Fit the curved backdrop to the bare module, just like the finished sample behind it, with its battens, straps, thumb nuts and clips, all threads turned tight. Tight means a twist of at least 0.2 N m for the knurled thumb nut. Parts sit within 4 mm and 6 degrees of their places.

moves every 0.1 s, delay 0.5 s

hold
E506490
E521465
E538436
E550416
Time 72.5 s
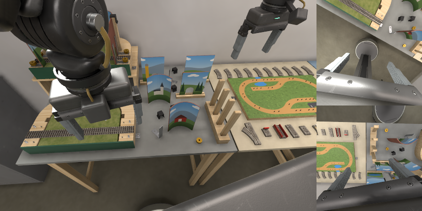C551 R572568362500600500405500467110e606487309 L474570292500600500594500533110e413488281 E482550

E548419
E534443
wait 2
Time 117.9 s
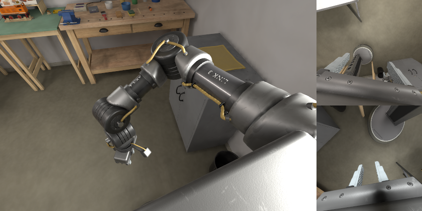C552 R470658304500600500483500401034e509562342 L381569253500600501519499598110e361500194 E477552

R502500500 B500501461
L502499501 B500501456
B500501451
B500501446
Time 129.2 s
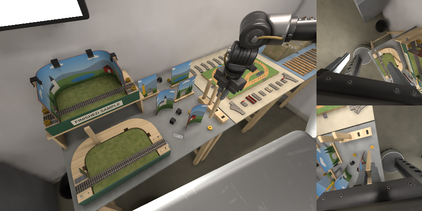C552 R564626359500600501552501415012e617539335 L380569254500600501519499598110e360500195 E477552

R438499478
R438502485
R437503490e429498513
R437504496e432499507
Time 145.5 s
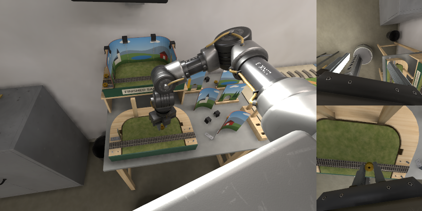C552 R503662343500600500588500547024e555564356 L380569254500600501519499598110e360500195 E477552

R462487494500462500500
R455484494500455500500
R453484494500451500500
R453484494500450501500e452478490
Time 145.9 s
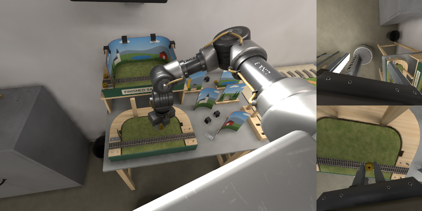C552 R501661342500600500584500554024e554564355 L380569254500600501519499598110e360500195 E477552

R454484493500451501500e453478488
R453483493501450501500
R452485492501449500500
R452489493500450500500
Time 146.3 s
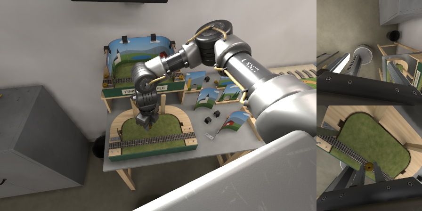C552 R485656340500600500542500591024e539559354 L380569254500600501519499598110e360500195 E477552

R454496493500451500500
R458504494500455501500
R464512496500461501500
R476524497500474501500e477523483
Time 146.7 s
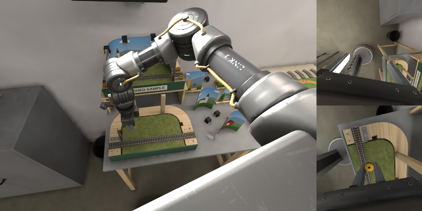C552 R465649337500600500471500596024e520551349 L380569254500600501519499598110e360500195 E477552

R489534499501487501500
R497538500
R500535500500499500500
R501526500
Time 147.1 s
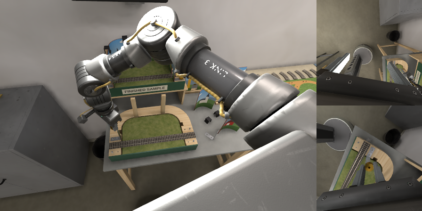C552 R447648334500600500417500556024e502547338 L381569254500600501519499598110e360499195 E477552

R501517500e499518497
R500508500
hold
R501500500
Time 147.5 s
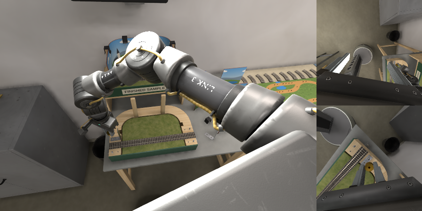C552 R441662333500600500409500540024e494557332 L380569254500600501519499598110e360500195 E477552

hold
hold
hold
R500501500
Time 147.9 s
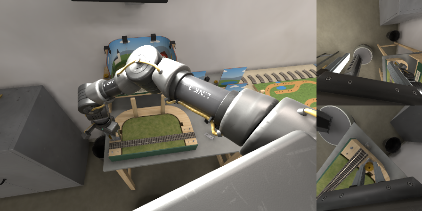C552 R442669333500600500408500540024e493565330 L380569254500600501519499598110e360500195 E477552

R500503500
R500505500
R501506500
R501506499
R500505500
R500505500
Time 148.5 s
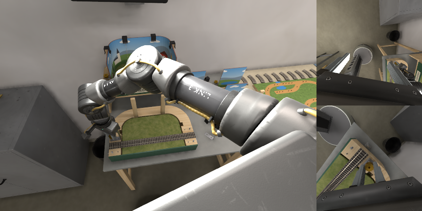C552 R442669333500600500409500540024e493565330 L380569254500600501519499598110e360500195 E477552

R500506500
R500506500
hold
R500500500
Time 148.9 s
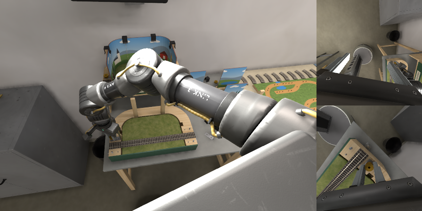C552 R442672333500600500409500540024e493567329 L380569254500600501519499598110e360500195 E477552

hold
hold
hold
hold
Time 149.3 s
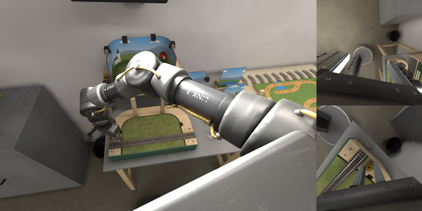C552 R442673333500600500409500540024e492568329 L380569254500600501519499598110e360500195 E477552

hold
R500500500499523500500
R500500500499546500500
R500500500500556500500
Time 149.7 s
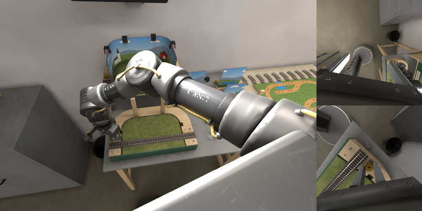C552 R442673333500600500409500540024e493568328 L380569254500600501519499598110e360500195 E477552

R500500500500557500500
R500500500500556500500
R500500500500557500500
R500500500499558500500
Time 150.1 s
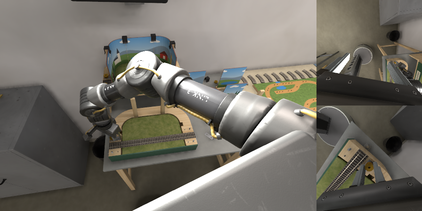C552 R442673333500600500414500551024e493569329 L380569254500600501519499598110e360500195 E477552

R500500500499558500500
R500500500500556500500
R500500500500556500500
R500500500499556500500
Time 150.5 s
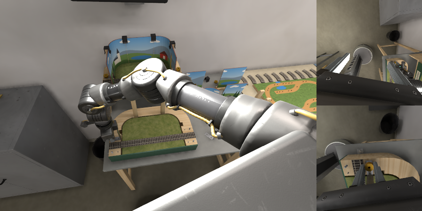C552 R442673333500600500478500597024e496575329 L380569254500600501519499598110e360500195 E477552

R500500500499556500500
R500500500500557499500
R500500500500557499500
R500500500500557500500e499505498
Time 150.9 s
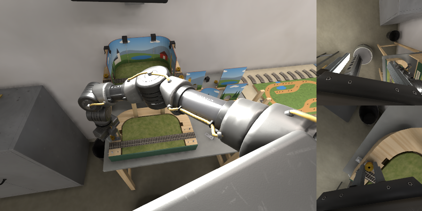C552 R442673333500600500557500582024e497580329 L380569254500600501519499598110e360500195 E477552

R500500500500557500500e500499500
R500500500499557500500
R500500500499557500500e500501500
R500500500500557500500e499498501
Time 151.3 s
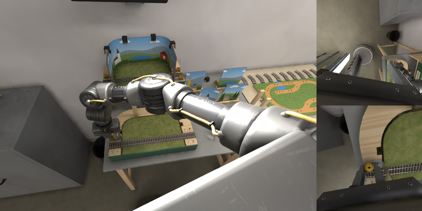C552 R442673333500600500599500514024e498585327 L380569254500600501519499598110e360500195 E477552

R500500500500556499500
R500500500499557499500e499502498
R500500500500557500500e500500501
R500500500500557500500
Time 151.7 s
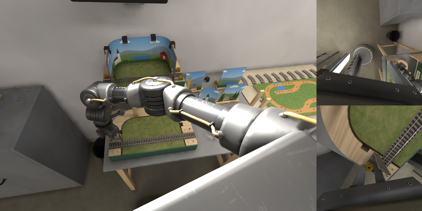C552 R442673333500600500577500437024e499586327 L380569254500600501519499598110e360500195 E477552

R500500500499557500500e500500500
R500500500500557500500
R500500500500553500500
R500500500500534500500
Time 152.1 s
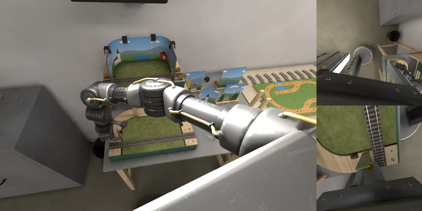C552 R442673333500600500506500400024e498587327 L380569254500600501519499598110e360500195 E477552

hold
hold
R500500500500500500500
R500500500500500500510
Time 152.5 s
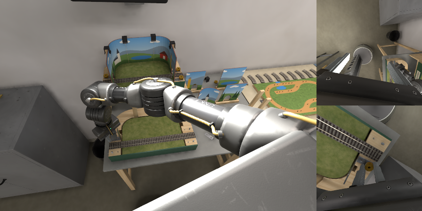C552 R442673333500600500430500428024e499587326 L380569254500600501519499598110e360500195 E477552

R500500500500500500507
hold
hold
R500500500500496500500
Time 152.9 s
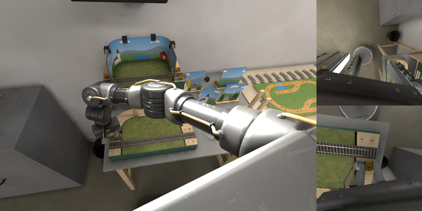C552 R442673333500600500412500452024e499588326 L380569254500600501519499598110e360500195 E477552

R500500500500476500500e498490504
R500500500500454500500
R501500500500443500500
R500500499500440501500
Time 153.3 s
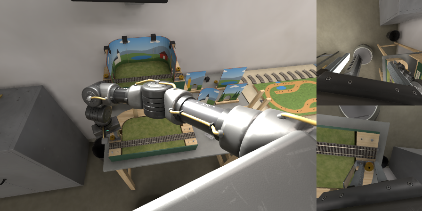C552 R442673333500600500412500452031e499588326 L380569254500600501519499598110e360500195 E477552

R500499500500440501500e497485505
R500500500500441500500
R500499500500440500500
R500500499500439500500
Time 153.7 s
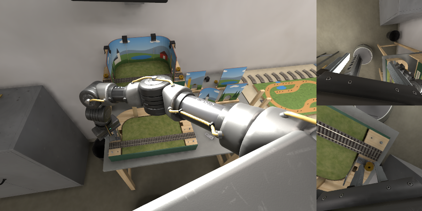C552 R442673333500600500441500419031e498585327 L380569254500600501519499598110e360500195 E477552

R501500500500440500500
R501500500500441500500
R500499501500441501500
R500499500500440501500
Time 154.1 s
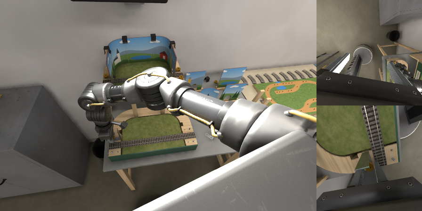C552 R441673333500600500524500403031e497580328 L380569254500600501519499598110e360500195 E477552

R500499500500440501500
R500500499500440500500e496493498
R500500500500440500500e500498499
R501500500500440501500e501499502
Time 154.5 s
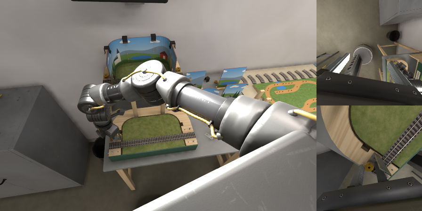C552 R442673333500600499590500456031e495575329 L380569254500600501519499598110e360500195 E477552

R501500501500440501500e500498501
R500500501500441501500e500500500
R500500500500441501500e500501500
R500500499501439500500e499500499
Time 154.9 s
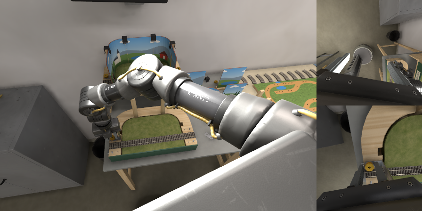C552 R442673333500600499591500541031e493570329 L380569254500600501519499598110e360500195 E477552

R500499500501440500500e498499499
R500500500500440500500e499500499
R501500500500440501500e500501502
R501500500500443501469e501502502
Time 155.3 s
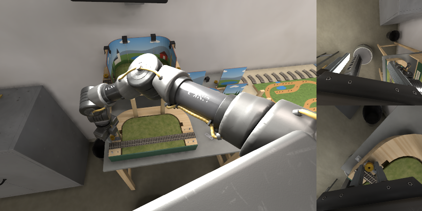C552 R442673333500600499528501596031e493570329 L380569254500600501519499598110e360500195 E477552

R501500500500464500500
hold
R499500500500498500500
R500500500500504500500
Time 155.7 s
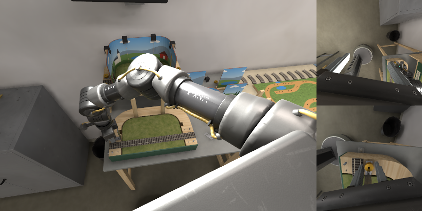C552 R442673333500600500444500583031e493570328 L380569254500600501519499598110e360500195 E477552

R500500500500525500500
R500500500500547500500
R500500500500558500500
R500500500499561500500
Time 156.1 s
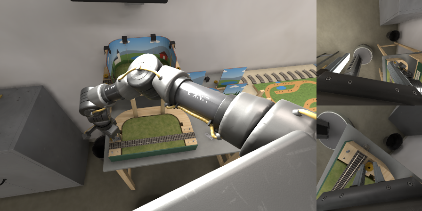C552 R442673333500600500415500552023e493570328 L380569254500600501519499598110e360500195 E477552

R500500500500561500500
R500500500500560500500
R500500500499560500500
R500500500499560500500
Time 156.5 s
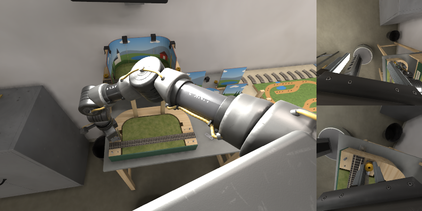C552 R442673333500600500446500584023e494572329 L380569254500600501519499598110e360500195 E477552

R500500500500562500500
R500500500499562500500
R500500500499560500500
R500500500500561499500
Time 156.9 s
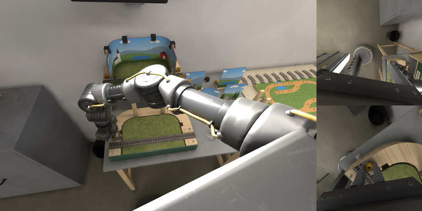C552 R442673333500600500530500596023e497579329 L380569254500600501519499598110e360500195 E477552

R500500500500560499500
R500500500500560500500e501502500
R500500500499560500500
R500500500499561500500e500499501
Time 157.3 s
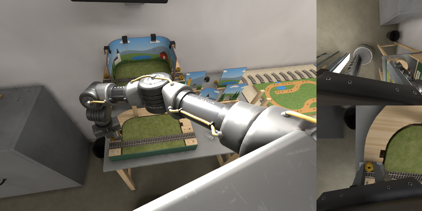C552 R442673333500600500593501537023e498584328 L380569254500600501519499598110e360500195 E477552

R500500500500560500500
R500500500500560499500e499501498
R500500500499561499500e499500498
R500500500499561500500
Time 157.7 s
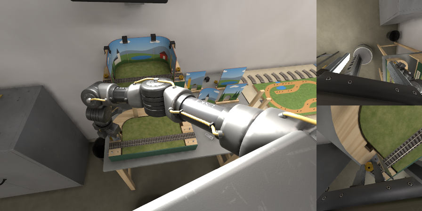C552 R442673333500600500588500452023e499587327 L380569254500600501519499598110e360500195 E477552

R500500500500561500500
R500500500499561500500
R500500500499561500500e500505497
R500500500500560500500
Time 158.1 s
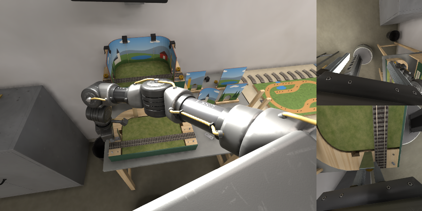C552 R442673333500600500520500402023e499587326 L380569254500600501519499598110e360500195 E477552

R500500500500560500500
R500500500499556500500
R500500500499537500500
R500500500500514500500
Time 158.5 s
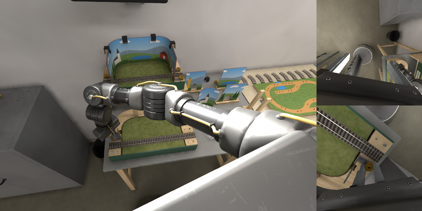C552 R442673333500600500436500423023e499590325 L380569254500600501519499598110e360500195 E477552

R500500500500503500500
hold
R500500500500500500510
R500500500500499500509
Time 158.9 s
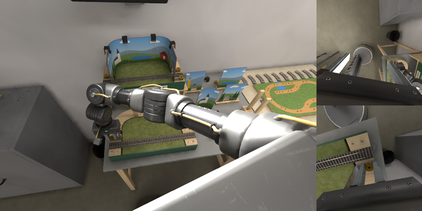C552 R442674333500600500400500493023e500593324 L380569254500600501519499598110e360500195 E477552

hold
R500500499500500500500
R500500499500496500500
R500500500500476500500
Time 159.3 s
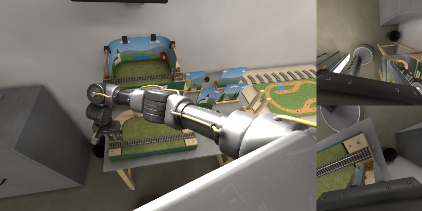C552 R442674333500600500400500499023e500593323 L380569254500600501519499598110e360500195 E477552

R500499500500454500500
R500499500500443500500
R500499500500440501500
R500500500500439501500e499486508
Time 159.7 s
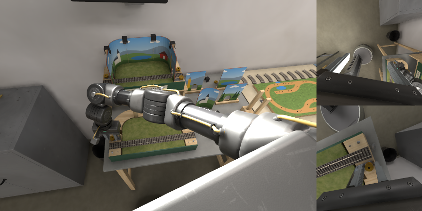C552 R442674333500600500400500498032e500593323 L380569254500600501519499598110e360500195 E477552

R501500501500440500500
R501500500500440500500
R500500499500441500500
R500499500500440501500
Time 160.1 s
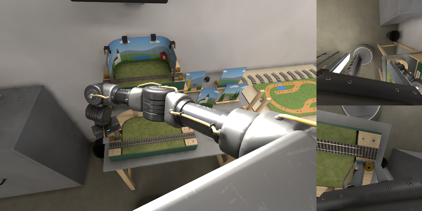C552 R442674333500600500422500438032e499591324 L380569254500600501519499598110e360500195 E477552

R500499500500440501500
R501500501500440500500e498486503
R501500500501440500500
R500499500500440501500
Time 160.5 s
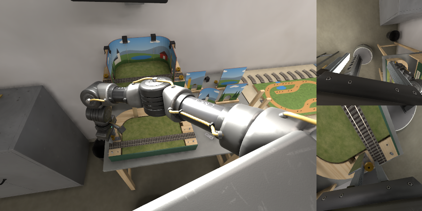C552 R442674333500600499498499400032e498586326 L380569254500600501519499598110e360500195 E477552

R500499499500441501500
R500500500500439500500
R500500500500440500500
R500500500500440501500
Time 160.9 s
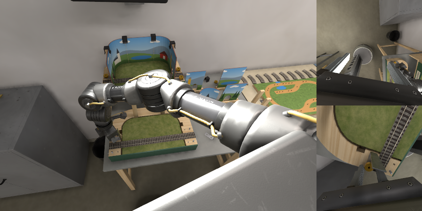C552 R442674333500600499575500434032e497582328 L380569254500600501519499598110e360500195 E477552

R500500500500441501500
R500499500500440501500
R500499500500440500500e496493498
R501500500501440500500e501499500
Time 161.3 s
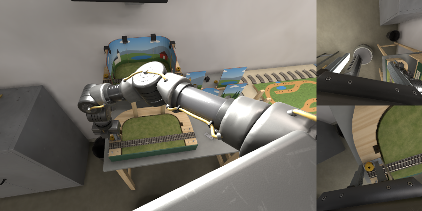C552 R442674333500600499599500515032e496576329 L380569254500600501519499598110e360500195 E477552

R500500500500440501500e501500501
R500500500500439501500e501500501
R500500501500444500469e501500499
R501500500500464500500
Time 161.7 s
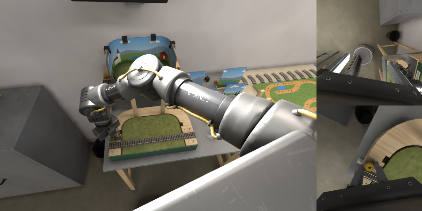C552 R442673333500600499552501585032e493571329 L380569254500600501519499598110e360500195 E477552

R501500500500487500500
hold
R500500500500504500500
R500500500500523500500
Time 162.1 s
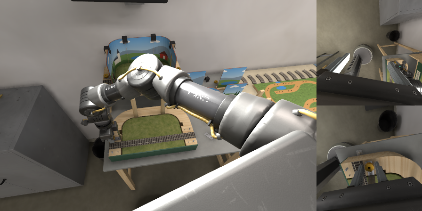C552 R442674333500600500468500595032e493570329 L380569254500600501519499598110e360500195 E477552

R500500500500544500500
R500500500500555500500
R500500500500556500500
R500500500500556500500
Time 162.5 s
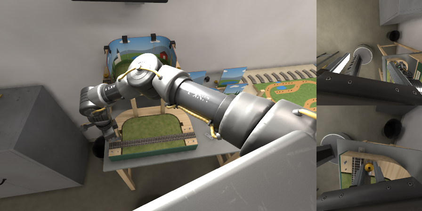C552 R442673333500600499449500586024e493570329 L380569254500600501519499598110e360500195 E477552

R500500500500557500500
R500500500499557500500
R500500499499556500500
R500500499499557500500
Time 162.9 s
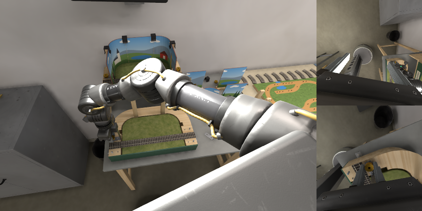C552 R442673333500600500509500600024e495574329 L380569254500600501519499598110e360500195 E477552

R500500499500556500500
R500500499500556500500
R500500499499557500500
R500500499499557500500
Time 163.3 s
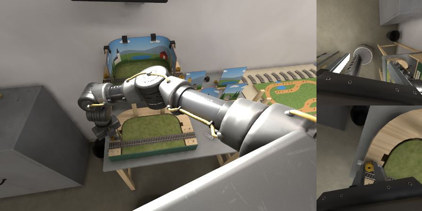C552 R442673333500600500579500561024e497579328 L380569254500600501519499598110e360500195 E477552

R500500499499557500500
R499500499499557499500
R499500499499557499500
R499500499500557500500
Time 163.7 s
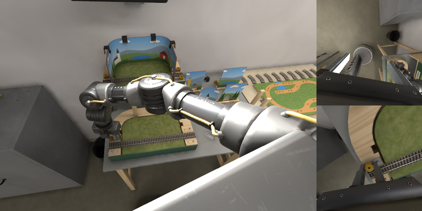C552 R442673333500600500599500484024e498584327 L380569254500600501519499598110e360500195 E477552

R499500499500557500500
R499500500500556500500
R499500500500556500500
R499500500500557500500
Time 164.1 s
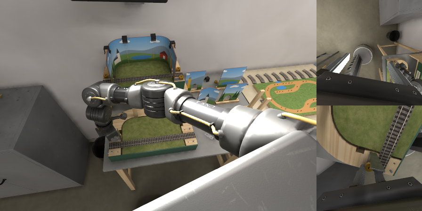C552 R442673333500600500555500416024e499588326 L380569254500600501519499598110e360500195 E477552

R499500500500557500500
R499500500500557500500e501504497
R499500500500556500500
R499500500500557500500e501500500
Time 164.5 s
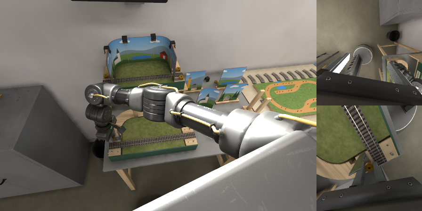C552 R442673333500600500476500403024e499592324 L380569254500600501519499598110e360500195 E477552

R499500500500553500500
R500500500500534500500e501499501
R500500500500514500500
hold
